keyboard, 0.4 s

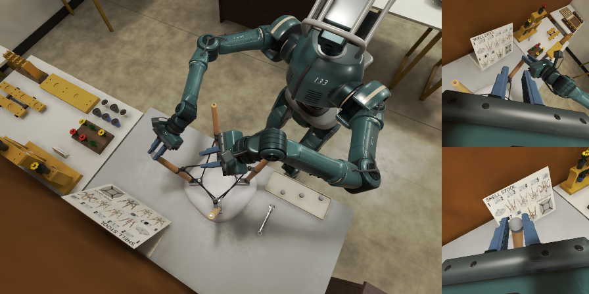R -302 823 339, -66 52 -54, -64 -1 77, 24. L -82 628 239, -82 57 6, -9 -24 97, 25. Base. Camera 2003, -5 91 40, 100 6 0

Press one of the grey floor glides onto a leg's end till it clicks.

R> r15 w1 k1 j1 x24
